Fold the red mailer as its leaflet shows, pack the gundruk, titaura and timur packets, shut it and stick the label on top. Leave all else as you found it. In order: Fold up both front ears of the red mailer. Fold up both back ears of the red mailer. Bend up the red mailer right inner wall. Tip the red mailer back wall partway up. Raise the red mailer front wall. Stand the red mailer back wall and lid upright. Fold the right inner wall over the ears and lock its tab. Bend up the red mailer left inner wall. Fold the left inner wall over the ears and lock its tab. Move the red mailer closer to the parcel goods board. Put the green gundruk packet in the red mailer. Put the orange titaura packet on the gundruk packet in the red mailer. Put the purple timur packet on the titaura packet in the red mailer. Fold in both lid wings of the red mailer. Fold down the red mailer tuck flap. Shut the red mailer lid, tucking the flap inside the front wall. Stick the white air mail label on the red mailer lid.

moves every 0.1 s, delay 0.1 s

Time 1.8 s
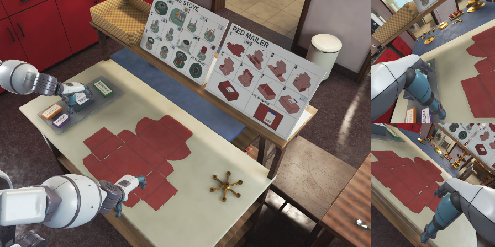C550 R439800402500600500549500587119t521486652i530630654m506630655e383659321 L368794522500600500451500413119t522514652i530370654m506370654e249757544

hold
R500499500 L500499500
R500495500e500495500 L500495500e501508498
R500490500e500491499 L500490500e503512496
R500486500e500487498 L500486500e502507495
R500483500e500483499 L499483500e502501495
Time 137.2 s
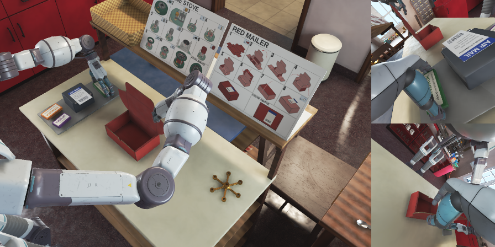C550 R472771481481591537409498459021t521529653i522587655m509555593e468730374 L380822584502600498433503575119t521515650i530368653m506369654e295738528

L500496501
L500486501
L500466501
L500448498
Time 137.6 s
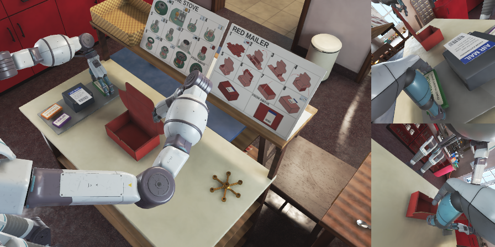C550 R472771481481591537409498459021t521529653i522587655m509555593e468730374 L380815584501600498433502575119t522515650i530369653m505370654e291736529

L500444488e470484509
L500452476e466487506
L501470460500499500500e464496501
L503485447e464503496
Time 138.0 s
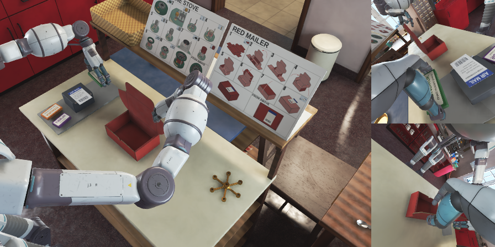C550 R472771481481591537409498459021t521529653i522587655m509555593e468730374 L380795574501600500433501574119t522515650i530369653m505370654e276731532

L502494441e467505494
L502495440499499500500
L503495439
L504497439
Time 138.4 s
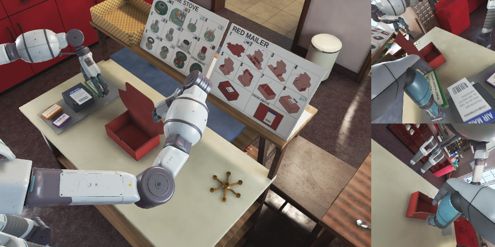C550 R472770481481591537409498459021t521529653i522587655m509555593e468730374 L381792548500600501432500573119t522515650i530369653m505370654e263733529

L510499441499500500500t499497500m501504501
L518500444499499500500
L531503450e518512498
L540507457498499500500e531514498
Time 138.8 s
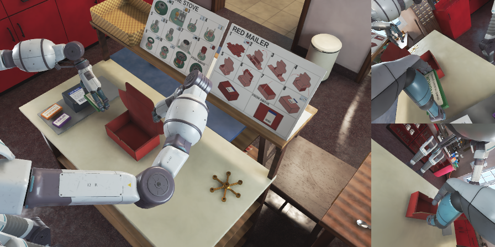C550 R472770481481591537409498459021t521529653i522587655m509555593e468730374 L389792524500600501431500572119t521516649i530370653m506371654e264737527

L547508463499499499500
L550508467499499499500
L549509468499499499500
L549510468499498499500
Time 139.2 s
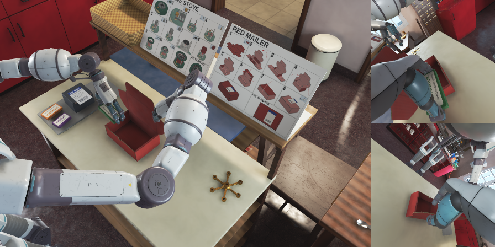C550 R472771481481591536409498459021t521529653i522587655m509555593e468730374 L411796509500600499430501571119t521516649i530370653m506371654e283744525

L550509468
L547508470500499499500
L529505481e525504494
hold
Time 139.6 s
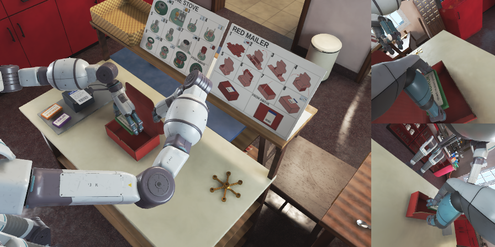C550 R472771481481591537409498459021t521529653i522587655m509555593e468730374 L430799497500600499429501570119t521516649i530370653m506371654e301749521

hold
hold
L499500500500500499500
hold
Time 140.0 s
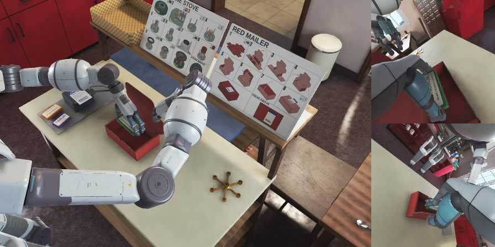C550 R472770481481591537409498459021t521529653i522587655m509555593e468730374 L429799497502600499429502570119t521516649i530370653m506371654e300749521

L501508500
L500522502
L498532502
L498535502
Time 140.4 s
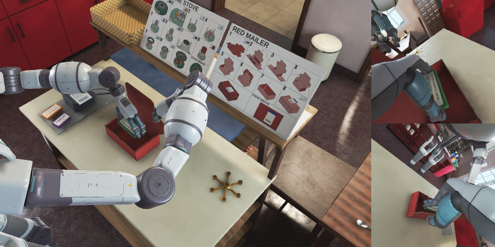C550 R472771481481591537409498459021t521529653i522587655m509555593e468730374 L429808498502600498429502570119t521516649i530370653m506371654e300752519

L500534502
L500534501
L499529500t499498501i500504501m500501500
L499518501t499500500i500501500m500501500
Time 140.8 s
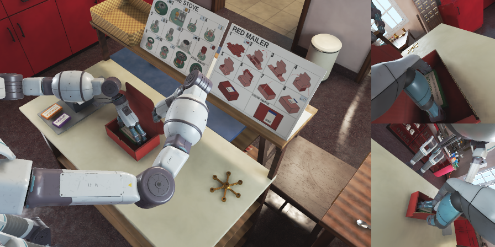C550 R472771481481591537409498459021t521529653i522587655m509555593e468730374 L429822498502600498429502570119t521517649i530370653m506371654e301757515

L500509500t500500499i500499500m500499500
L500505500t500500499i500498499
Lt500500499m500498500
Lt500501500i500499499
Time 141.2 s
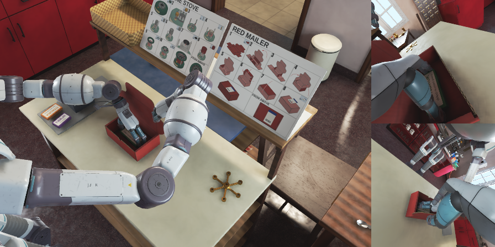C550 R472771481481591537409498459021t521529653i522587655m509555593e468730374 L429824498502600498429503570119t521519648i530368652m506370654e300758514

L500501500t500504498i500494497m500494498
L500500500t502509495i500490494m500490494
L500490500t505508496m500488492
L501473500t496504498
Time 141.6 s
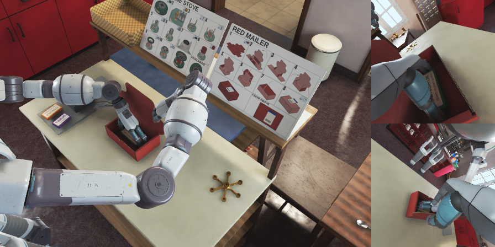C550 R472771481481591536409498459021t521529653i522587655m509555593e468730374 L429823498502600498429503570119t523526644i530360648m506361649e300757514

L501462500t498502499m500497498e499484512
L499461499t498500500m500500501
L492461505t501498501i500504502m500503502
L479462513500499501500t501494504i500508505m500506505
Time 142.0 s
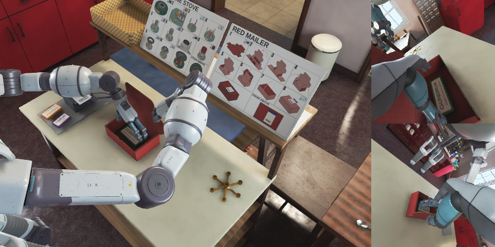C550 R472771481481591537409498459021t521529653i522587655m509555593e468730374 L427806499502600499429502570119t521527644i530359647m506358647e298751519

L466468524500498501500t500491506i500510507m500509506
L454479530t500489506i500511506m500511506
L448488534499498501500i500511504m500512503
L447491535500497501500t500492503i500512502m500511501e448482510
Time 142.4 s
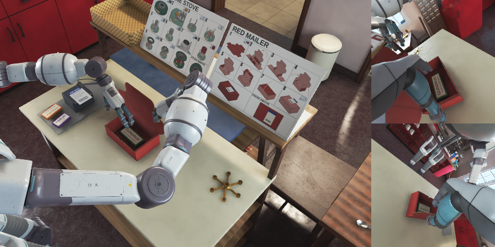C550 R472771481481591537409498459021t521529653i522587655m509555593e468730374 L409796511501600499427501568119t521516651i530372654m506370654e280744525

L446492534t500492503i500510501m500511501e448479508
L446492533500498501500t500491502i500508500m500511500e449479504
L445494531500497501500t500492501i500508500m500511500e449479501
L443498527500497501500t500493500i500510500m500511500e448478498
